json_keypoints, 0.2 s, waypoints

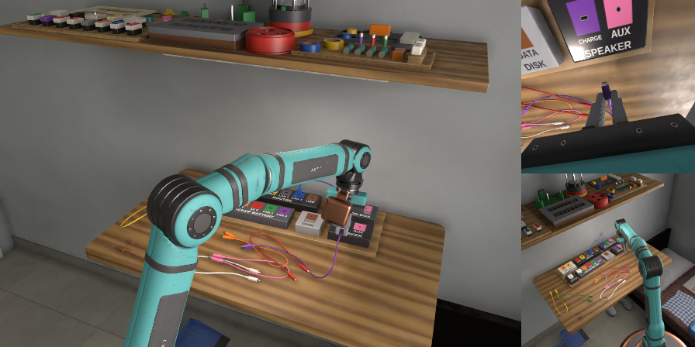R 749 -163 99, -20 -6 -98, 29 -96 0, 12. Base. Camera -248 -594 864, 71 52 -48, 59 -81 1
{"arm": {"points": [773.4, -155.1, 216.3, 744.2, -147.4, 99.0, 753.7, -178.3, 99.1]}, "base": [0.0, 0.0, 0.000]}

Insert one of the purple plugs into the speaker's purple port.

{"arm": {"points": [800.8, -128.6, 176.4, 754.8, -125.8, 64.6, 762.9, -154.9, 64.6]}}
